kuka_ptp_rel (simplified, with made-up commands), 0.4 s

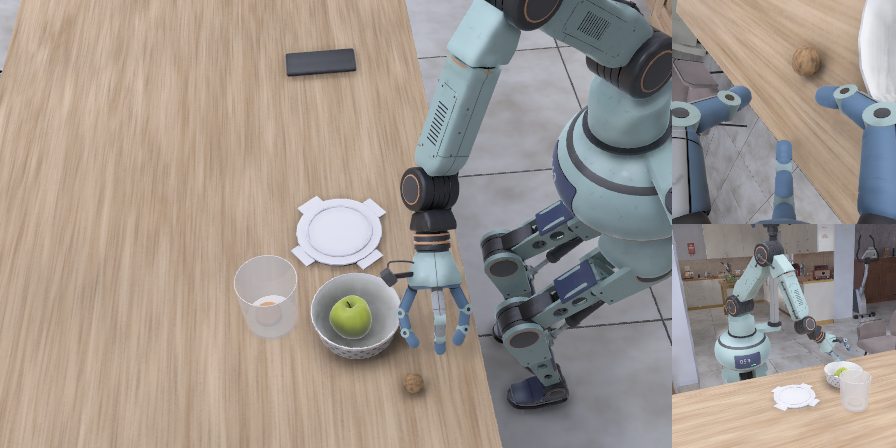R joints -29 34 115 98 35 30, 359 403 828, 3 73 -68, -3 -68 -73, 66, tips 0 -41 147, 35 20 147, -36 21 147. Torso joints 212. Camera 538 1136 2040, -2 -64 -77, -100 8 -4

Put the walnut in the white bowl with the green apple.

PTP_REL {A1 0.11, A2 0.35, A3 -0.80, A4 -0.82, A5 0.17, A6 0.95}
GRIP(66.3)
